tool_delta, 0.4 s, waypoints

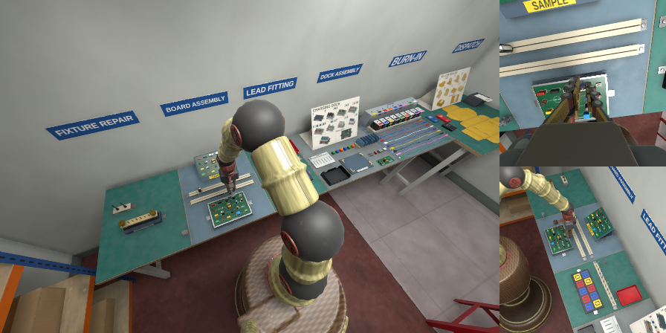R -101 850 490, 0 100 0, 96 0 27, 11. Base. Camera 1745, 0 79 61, 100 0 0

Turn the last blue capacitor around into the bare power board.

R465519500500500567498 B500499500
